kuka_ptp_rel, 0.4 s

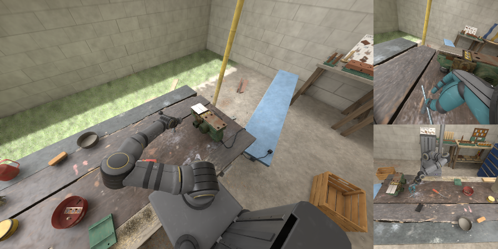R joints -57 74 -76 124 86 30 42, 465 -155 900, 46 4 -89, -13 -98 -11, 7, tips 13 25 104, 14 52 104, 5 36 61. Torso joints 594. Base. Head -38 52. Camera -1 112 1560, 49 -39 -78, -62 -78 0

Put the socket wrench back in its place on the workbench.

PTP_REL {A1 -1.66, A2 14.42, A3 0.23, A4 7.75, A5 42.43, A6 16.43, A7 -34.87}
GRIP(13.2)
